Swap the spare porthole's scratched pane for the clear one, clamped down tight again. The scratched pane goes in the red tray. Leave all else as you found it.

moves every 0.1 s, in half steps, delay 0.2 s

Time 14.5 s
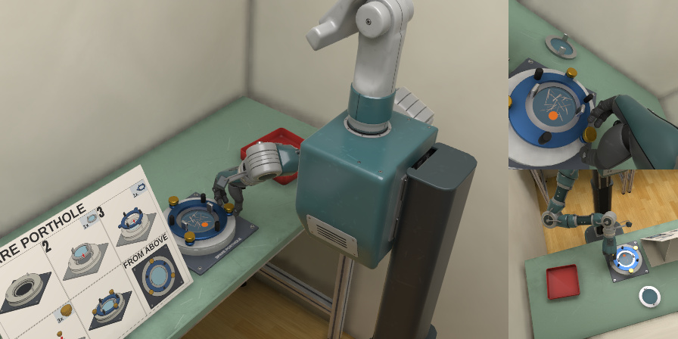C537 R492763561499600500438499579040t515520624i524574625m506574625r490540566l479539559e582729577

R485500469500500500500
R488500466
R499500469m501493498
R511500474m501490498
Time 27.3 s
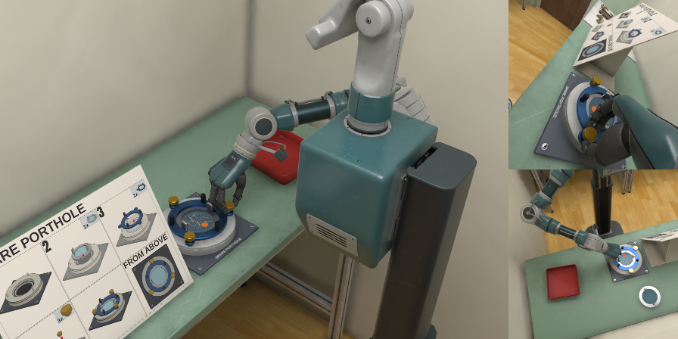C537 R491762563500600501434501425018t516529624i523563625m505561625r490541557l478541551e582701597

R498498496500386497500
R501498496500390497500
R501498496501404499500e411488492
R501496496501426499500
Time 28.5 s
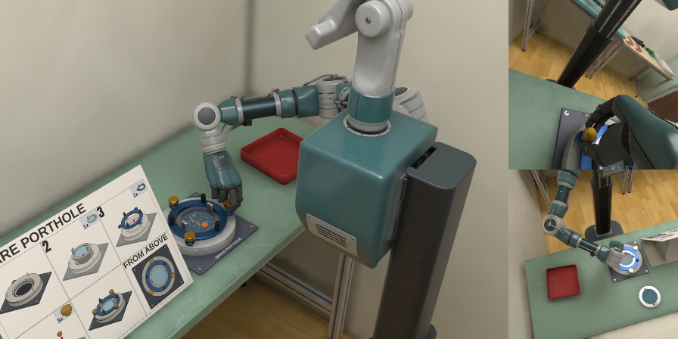C537 R491761563500600500547500412019t515528624i524562626m506562625r490543556l478542551e554701594

R501474499500522500500
R504462501500540500500e540484516
R510468507501560501500e560484519
R513478512501572501500t502512497e577488515
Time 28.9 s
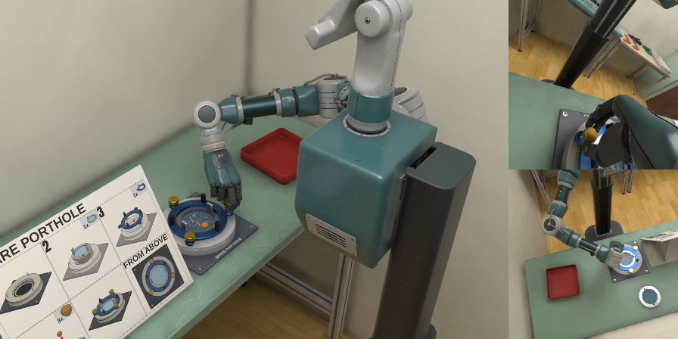C537 R491757563500600500538500407019t514528624i524562625m507562625r490543556l478542551e558699596

R516488515499576501500e584490511
R516494515499576501500t502513497i499493498m499495498
R514498517499578501500t502515496i499492498
R516498518500578500500t501513497i499493498
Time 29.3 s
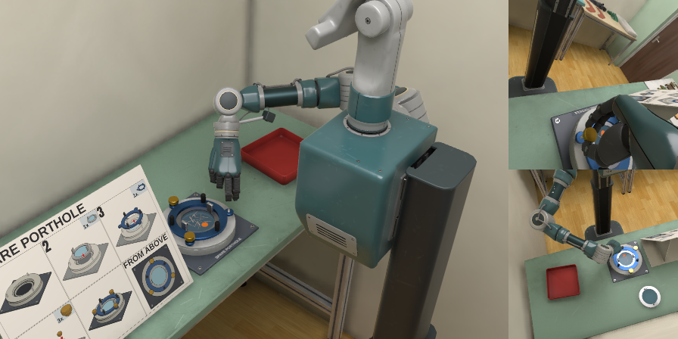C537 R494753566500600500489500401019t515528624i524562625m506562625r490543556l478542551e575697599

R517498517500576500500t501514496i499492497
R517498517500576503500i498491497m500494498
R516498518500576503500
R516498518500578500500t502515496
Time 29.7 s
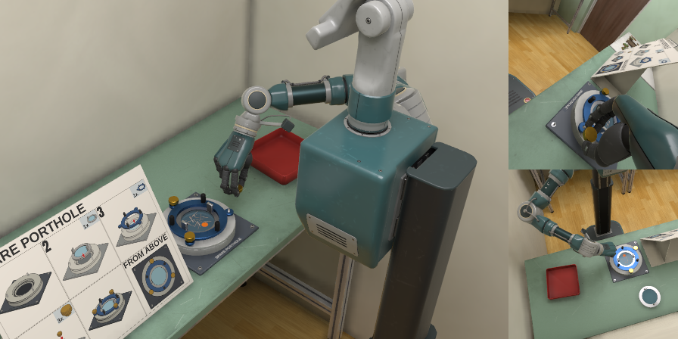C537 R497753570501600500438501421018t515529624i524562625m506562625r490543556l478542551e591693598

R516500515500578500500
R516502515500578500500
R519506515500576500500
R516514515500572503500
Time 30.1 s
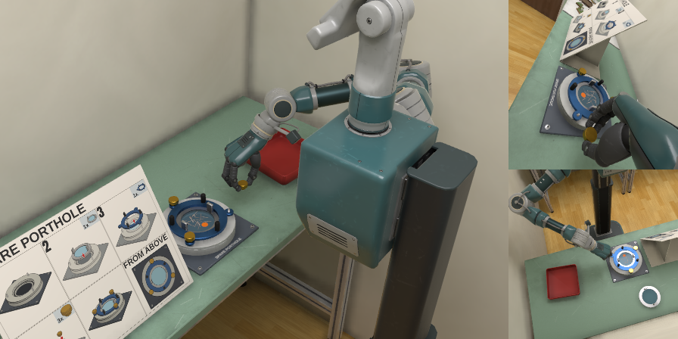C537 R500753574501600500409501459018t515529624i523563625m506562625r490543556l478542551e600690597

R512534514500562503500
R507554510500548500500e501524493
R504566504500526500500
R500566500
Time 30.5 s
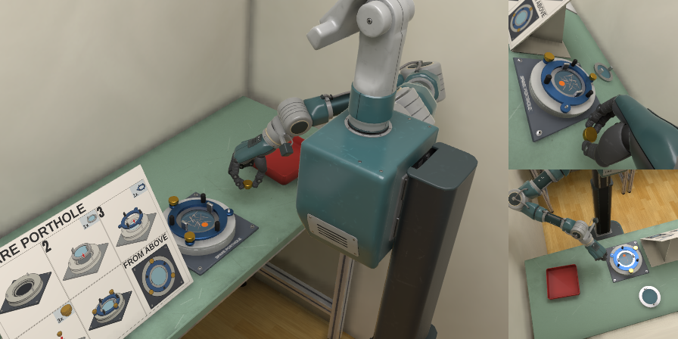C537 R503757577500600500400500507018t515529624i523563625m506562625r490543556l478542551e606691595

R501558499t501511497i499493498m500496498
R500544497t501510498m500496499
R500532497
R501522496
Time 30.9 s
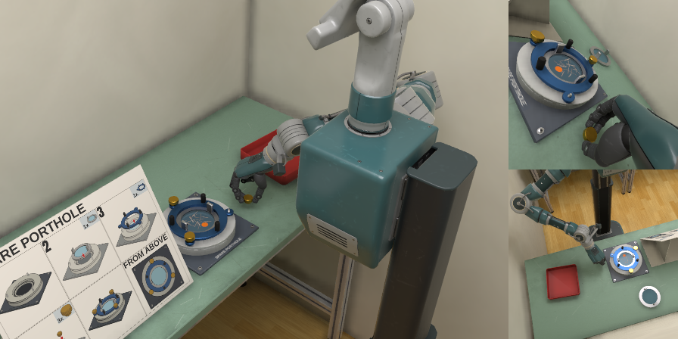C537 R503770578500600500402500519019t515529624i523563625m506562625r490543556l478542551e604696593

R500510497
hold
R501500499
hold
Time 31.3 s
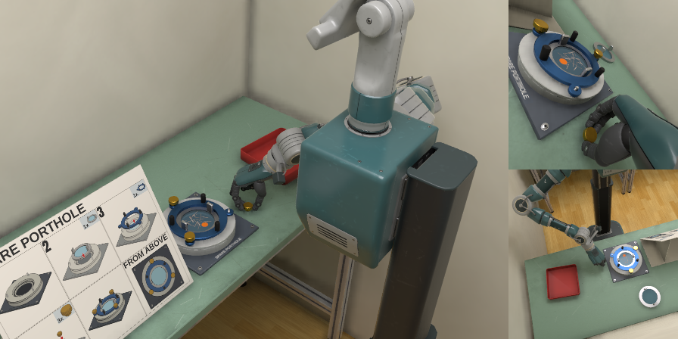C537 R503775578500600500402500519019t515528625i524562625m506561625r490543556l478542551e603699593

hold
Rt501509498i499494499m500497499
Rt500504499i500498499m500499499
Rt500499500i500500499m500501500
Ri500501500m500501500
Rt500498500i500502500m500502500
Rt500498500i500502500m500502500
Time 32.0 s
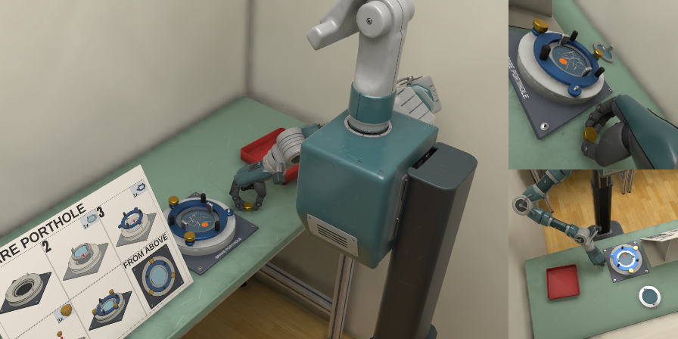C537 R503775578500600500402500519021t515527625i524564625m506563625r490543556l478542551e603699593

Rt500496500i500505500m500505500
Rt500492500i500509500m500510500r500498504l500499501
Rt500494500r500499504l501498505
Rr500500505l500498504
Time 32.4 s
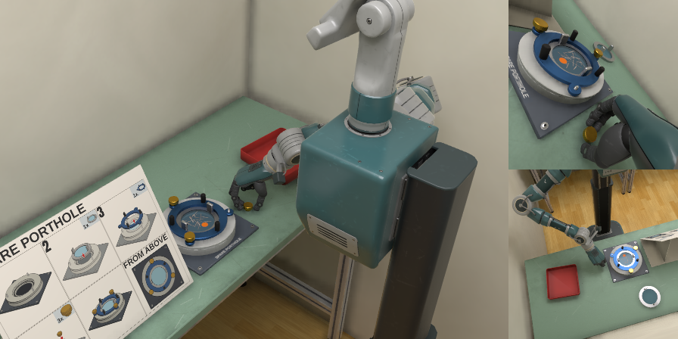C537 R503775578500600500402500519032t515522625i524570626m506569625r490542557l478542551e603699593

Rm501502500r500499505l501499506
Rr500499505
Rr500499503l501499504
Rr500500502
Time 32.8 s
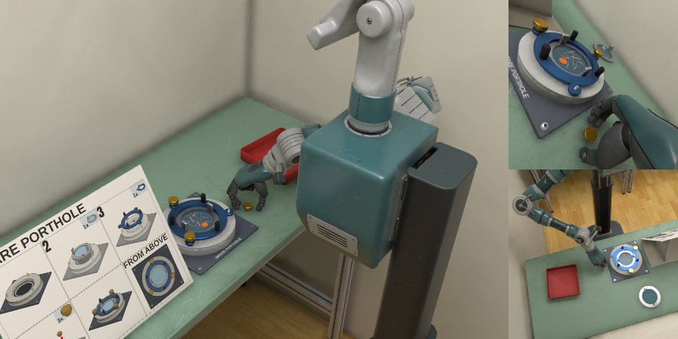C537 R503775578500600500402500519040t515519625i524574625m506574625r490541564l479540558e603699593

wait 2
R500498497
R500484497
R500462497
R500436497501502499500
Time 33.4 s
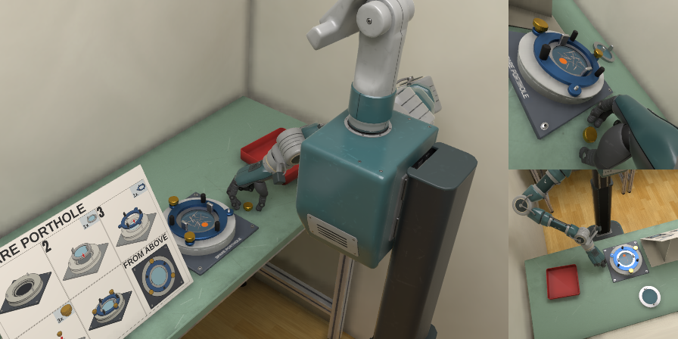C537 R503774578500600500402500519041t515519625i524574625m507574625r490540566l479539560e603699593

R498416496500504500500
R479414491500510500500
R450424485500516500500
R418452479500520500500e417536514
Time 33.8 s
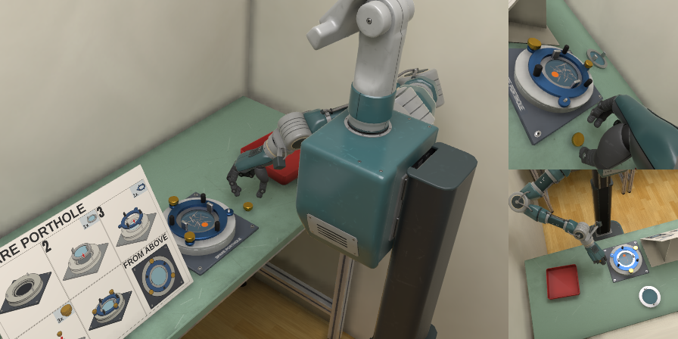C537 R502759578500600500402500522041t515519625i524574625m507574625r490540566l479539560e604694594

R396480475500524500500
R386496474500526500500
R388498473500528500500
R395498474500526500500
